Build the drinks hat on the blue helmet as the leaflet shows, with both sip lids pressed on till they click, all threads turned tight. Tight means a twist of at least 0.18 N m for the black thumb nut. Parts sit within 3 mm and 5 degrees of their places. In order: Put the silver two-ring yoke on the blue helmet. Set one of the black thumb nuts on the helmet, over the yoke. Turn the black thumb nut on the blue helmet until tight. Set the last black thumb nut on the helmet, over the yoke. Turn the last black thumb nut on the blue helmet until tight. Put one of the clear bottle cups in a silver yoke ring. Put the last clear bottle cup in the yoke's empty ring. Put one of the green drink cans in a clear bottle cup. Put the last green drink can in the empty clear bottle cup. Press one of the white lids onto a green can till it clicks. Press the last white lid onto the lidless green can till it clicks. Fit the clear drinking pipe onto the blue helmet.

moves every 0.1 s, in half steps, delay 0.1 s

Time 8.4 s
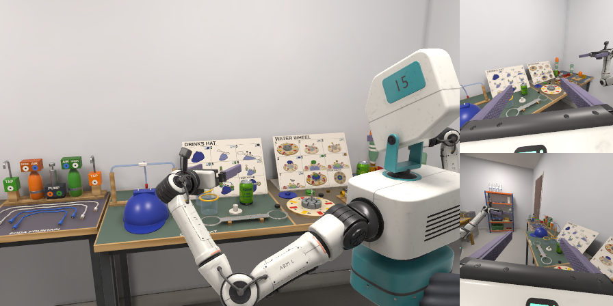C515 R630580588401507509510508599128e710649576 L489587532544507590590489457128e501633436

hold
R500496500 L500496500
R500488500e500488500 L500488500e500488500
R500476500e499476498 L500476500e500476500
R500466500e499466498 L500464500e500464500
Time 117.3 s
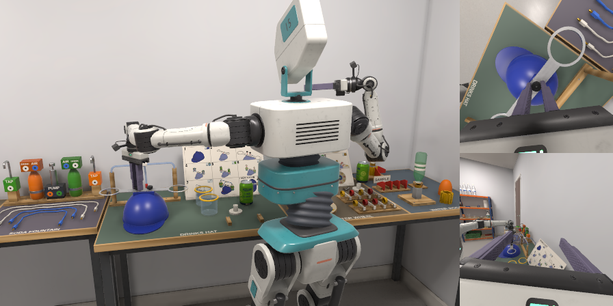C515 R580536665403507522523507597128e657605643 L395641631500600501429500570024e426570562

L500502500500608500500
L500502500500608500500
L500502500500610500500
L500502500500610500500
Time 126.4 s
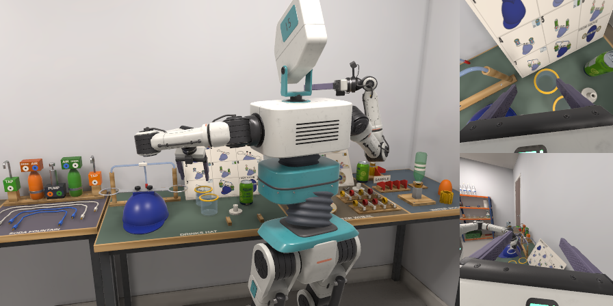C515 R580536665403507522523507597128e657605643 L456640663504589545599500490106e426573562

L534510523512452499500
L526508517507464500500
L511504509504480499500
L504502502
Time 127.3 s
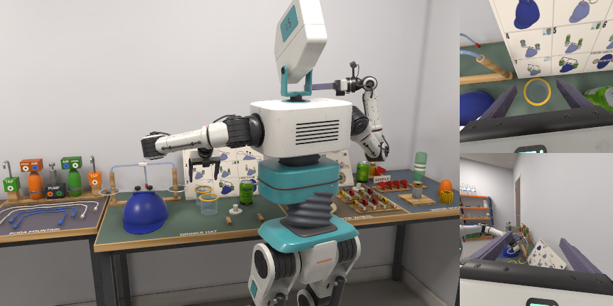C515 R580536665403507522523507597128e657605643 L464643667489586550597499522106e429578571

L498554497
L499540498
L500522500
L500508500
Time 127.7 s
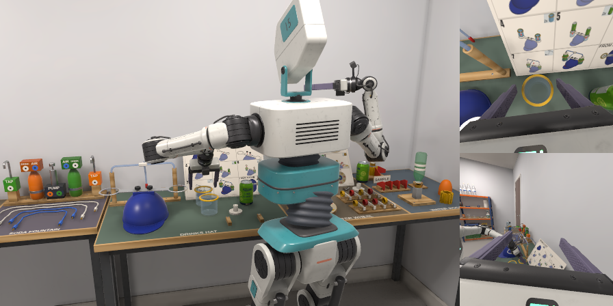C515 R580536665403507522523508597128e657605643 L463653667489586550597499522106e430583571

hold
L502500499498500501476
hold
hold
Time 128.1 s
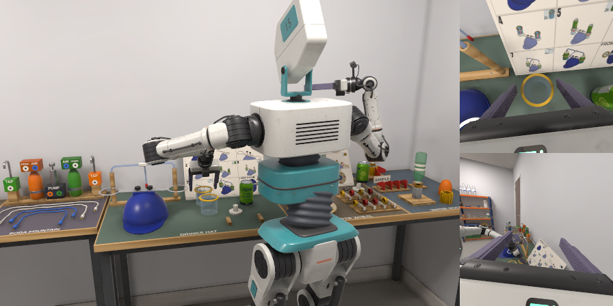C515 R580536665403507522523507597128e657605643 L463654667489586550597500522106e430583571

hold
hold
hold
hold
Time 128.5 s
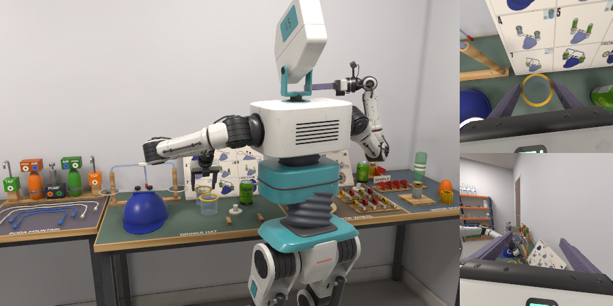C515 R580536665403507522523507597128e657605643 L463654667489586550597500522085e430583571

hold
L498476501e494484499
L491452501e491476494
L466440499500494500500e488468486
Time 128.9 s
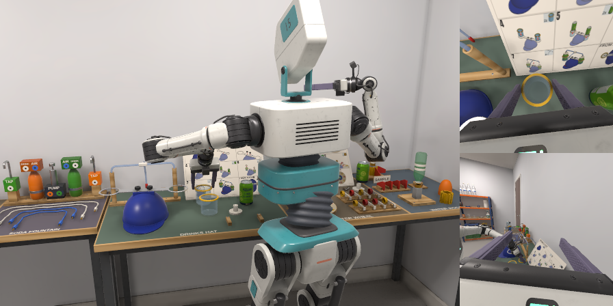C515 R580536665403507522523508597128e657605643 L463650667489586550597500522084e430582571

L436436497500486500500
L411436497500482500500
L399440493500478500500
L393446487500476500500
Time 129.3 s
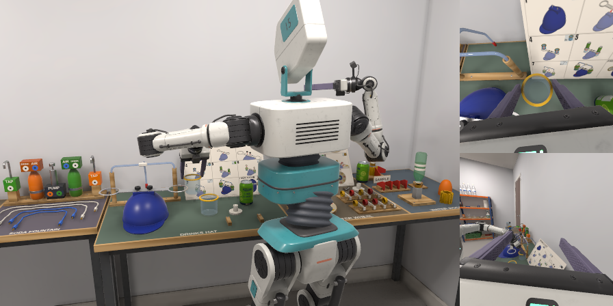C515 R580536665403507522523507597128e657605643 L448637666483586548595500533084e427575567

L391450484500476500500
L390452480500476500500
L390454475500474500500
L390458468500474500500
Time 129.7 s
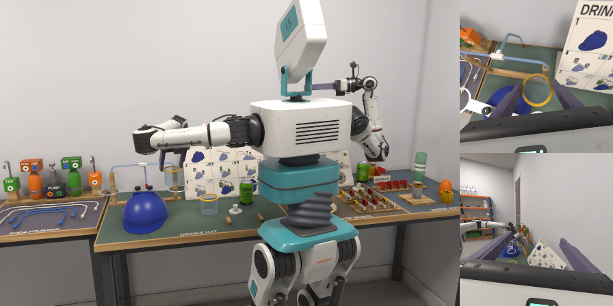C515 R580536665403507522523508597128e657605643 L424625662475586545587499549084e425570559

L390460465501474502500e496478476
L390464458499474503500
L394466453498474501500
L395470448500474500500
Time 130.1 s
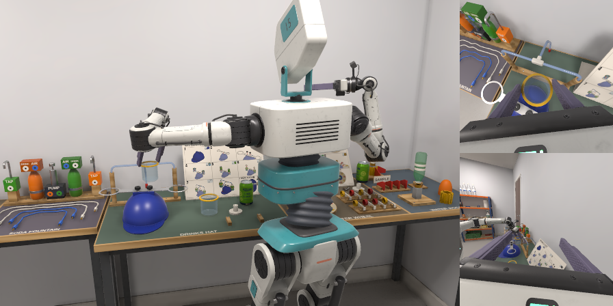C515 R580536665403507522523508597128e657605643 L399617654467586538575500566084e424566554

L394472443500474500500
L397478436498474501500
L403484435499474503500
L412494436501476502500
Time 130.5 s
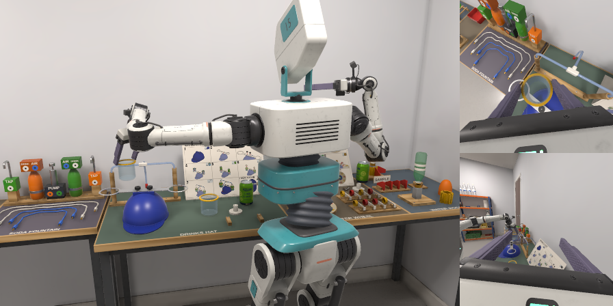C515 R580536665403507522523508597128e657605643 L377612641460586531561500579084e424564549

L425506442500480500500
L451522459500486500500
L475532481
L491522494
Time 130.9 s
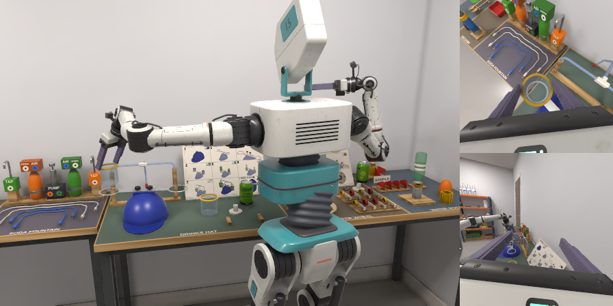C515 R580536665403507522523507597128e657605643 L363614630457586526551499586084e424564545

L499508498
L502500499498498501500
hold
hold
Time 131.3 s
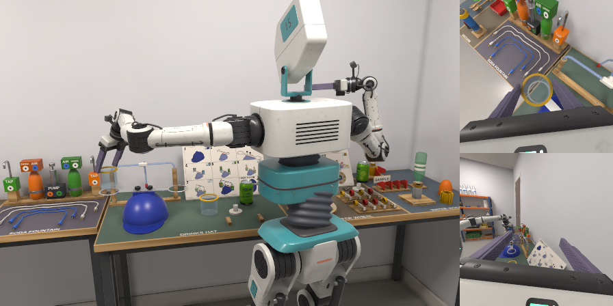C515 R580536665403507522523507597128e657605643 L362616629456586525550500587084e424565545

hold
L500524500
L500550500
L500566500
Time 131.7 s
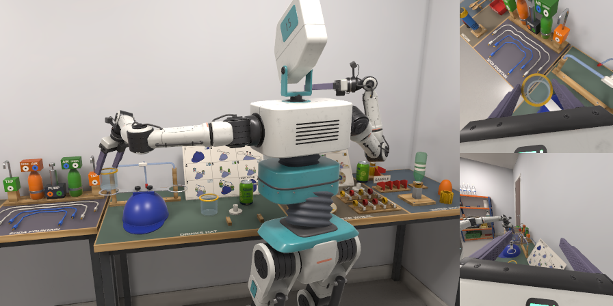C515 R580536665403507522523507597128e657605643 L363620629456586525550500587084e424565545

L500568500
L502566499
L500560500503500501500
L500546500e500502500
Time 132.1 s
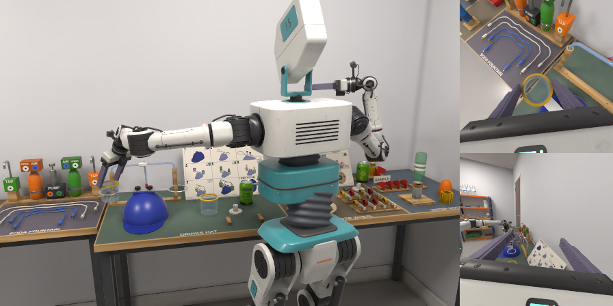C515 R580536665403507522523508597128e657605643 L362634629456586525550500587084e425569545

L502532499
L500512500
hold
L500500500
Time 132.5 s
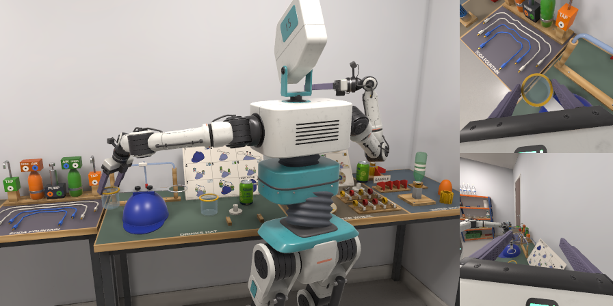C515 R580536665403507522523508597128e657605643 L362640629456586526550500587084e425569545

hold
L500500500500502500520
hold
L500500500
hold
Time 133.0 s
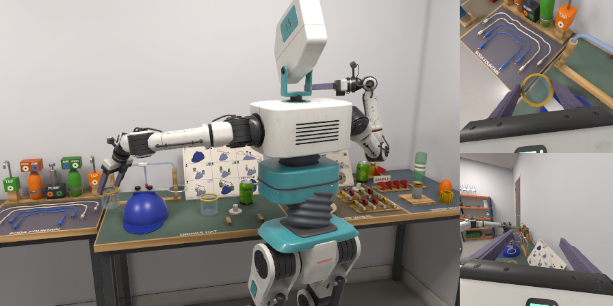C515 R580536665403507522523507597128e657605643 L362640629456586526550499586089e425569545

hold
hold
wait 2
L500476500
L503452501500500500503
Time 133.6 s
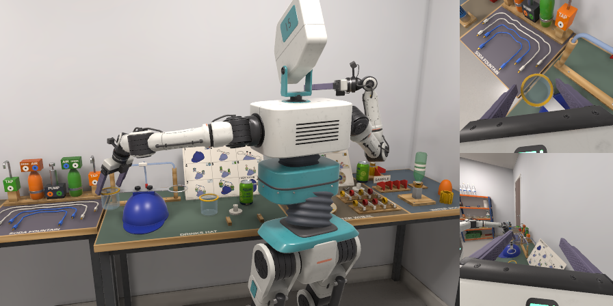C515 R580536665403507522523508597128e657605643 L363640629456586526550500586104e425569545

L520448501499502498500
L544458504498506497500
L573470509498510497500
L600480513498514497500
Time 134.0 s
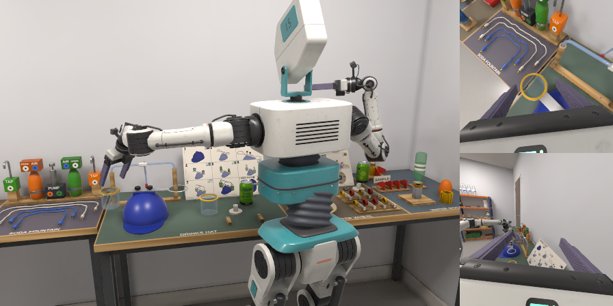C515 R580536665403507522523507597128e657605643 L369629630458587527553500585107e425567543

L612490512497514495500
L617498513496516493500
L617502513496516493500
L619504512496516493500
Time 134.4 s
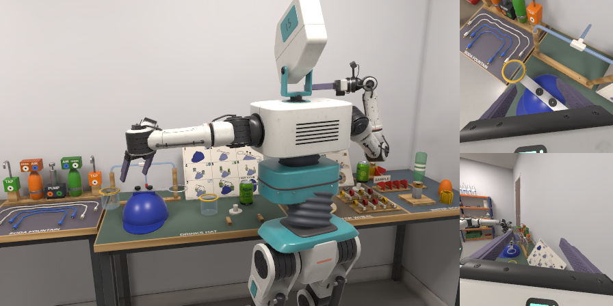C515 R580536665403507522523508597128e657605643 L394627633464588529563500578107e425566538

L620508514496516493500
L620510514494518494500
L617512513495518496500e496502527
L617512513497516495500
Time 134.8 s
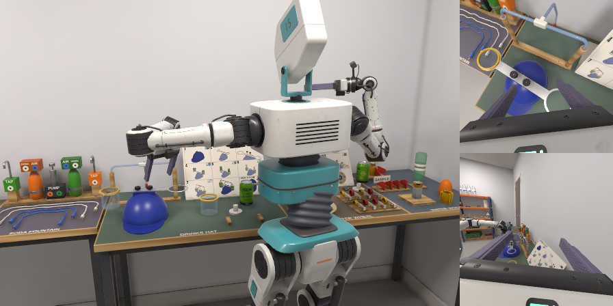C515 R580536665403507522523508597128e657605643 L420628636470590530572500570107e425567541

L616514511496516493500
L616518511494516494500
L614520513495516496500
L614524513495516496500
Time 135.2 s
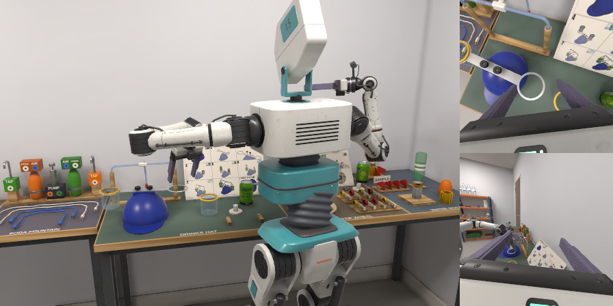C515 R580536665403507522523507597128e657605643 L445632638477592531580500560107e424569550

L609530511495516496500e508518569
L596536510495514496500
L568540508498510497500
L540540502498506497500
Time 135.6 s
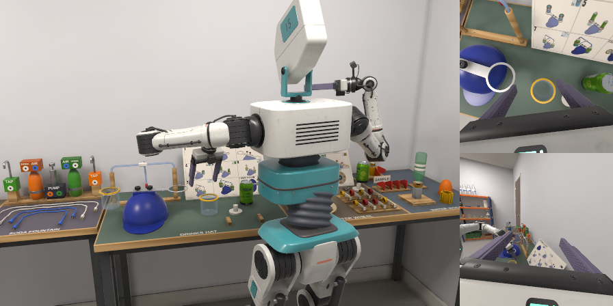C515 R580536665403507522523508597128e658605643 L467639641482594530586500551107e427573566

L517524501
L506508501
hold
hold
hold
